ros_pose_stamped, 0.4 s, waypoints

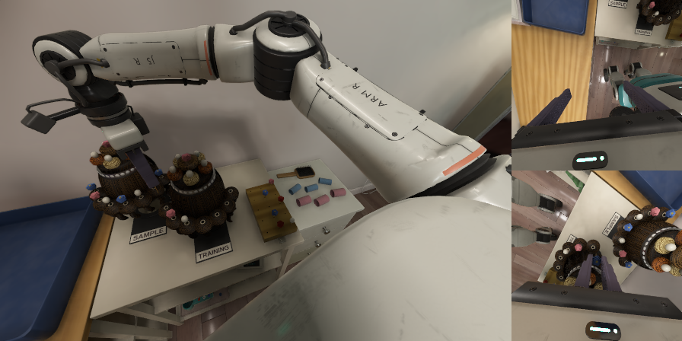R 528 10 277, 1 1 -100, 99 16 2, 20. L 208 309 511, 0 0 -100, 0 -100 0, 128. Base. Head -34 45. Camera 137 -46 600, 59 -39 -71, -56 -83 0
right_pose: {position: {x: 0.5284, y: 0.0104, z: 0.2769}, orientation: {x: 0.650, y: 0.760, z: 0.008, w: 0.002}}
right_gripper: {position: 0.0204}
left_pose: {position: {x: 0.2076, y: 0.3090, z: 0.5115}, orientation: {x: 1.000, y: 0.000, z: 0.000, w: 0.000}}
left_gripper: {position: 0.1280}
base: {forward: 0.0000, left: 0.0000, turn_left: 0.000}
head: {pan: -0.593, tilt: 0.787}

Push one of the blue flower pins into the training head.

right_pose: {position: {x: 0.5175, y: 0.0137, z: 0.2359}, orientation: {x: 0.650, y: 0.760, z: 0.001, w: -0.001}}
right_gripper: {position: 0.0000}
left_pose: {position: {x: 0.2076, y: 0.3090, z: 0.5115}, orientation: {x: 1.000, y: -0.001, z: 0.000, w: 0.000}}
